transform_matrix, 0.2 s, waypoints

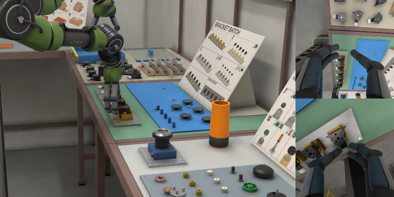R 284 -48 845, 1 -6 -100, -39 -92 5, 16, tips 0 -17 144, 12 19 147, -12 13 144. L 331 400 991, 0 0 -100, 100 -4 0, 28, tips 0 23 145, 12 -22 147, -12 -22 147. Base. Camera 13 -1514 1311, 24 93 -28, 97 -25 2
right matrix: 0.922 -0.387 0.007 0.284 -0.386 -0.921 -0.056 -0.048 0.028 0.050 -0.998 0.845; gripper: 0.016; thumb: 0.000 -0.017 0.144; index: 0.012 0.019 0.147; middle: -0.012 0.013 0.144
left matrix: 0.039 0.999 0.004 0.331 0.999 -0.039 -0.004 0.400 -0.004 0.004 -1.000 0.991; gripper: 0.028; thumb: 0.000 0.023 0.145; index: 0.012 -0.022 0.147; middle: -0.012 -0.022 0.147
base: 0.000 0.000 0.000

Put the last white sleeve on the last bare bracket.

right matrix: 0.940 -0.341 0.007 0.278 -0.341 -0.939 -0.048 -0.049 0.022 0.043 -0.999 0.845; gripper: 0.023; thumb: 0.000 -0.021 0.145; index: 0.012 0.021 0.147; middle: -0.012 0.018 0.146
left matrix: 0.049 0.999 0.004 0.331 0.999 -0.049 -0.003 0.400 -0.003 0.004 -1.000 0.991; gripper: 0.027; thumb: 0.000 0.022 0.145; index: 0.012 -0.022 0.146; middle: -0.012 -0.021 0.146
